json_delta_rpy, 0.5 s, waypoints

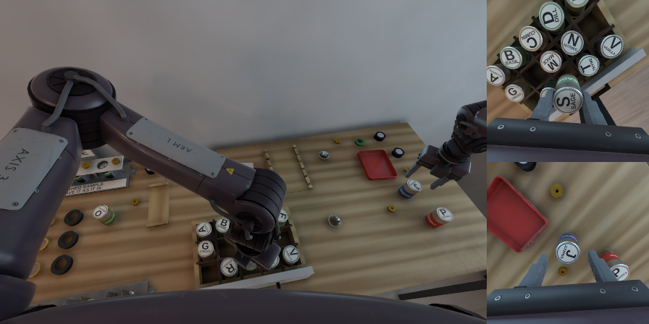R 505 -579 105, 0 0 -100, -57 -82 0, 66. L 262 -21 156, 0 0 -100, -57 -82 0, 44. Base. Head 0 55. Camera 129 -4 748, 57 0 -82, 0 -100 0

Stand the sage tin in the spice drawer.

{"right": {"position": {"x": -2.0, "y": 1.3, "z": -18.8}, "rotation": {"roll": 0.1, "pitch": 0.0, "yaw": 0.0}}, "left": {"position": {"x": -0.5, "y": 0.4, "z": -25.9}, "rotation": {"roll": 0.0, "pitch": -0.1, "yaw": 0.0}, "grip": 0.31}, "base": {"forward": 0.1, "left": -0.2, "turn_left": 0.0}, "head": {"pan": -0.1, "tilt": -0.1}}
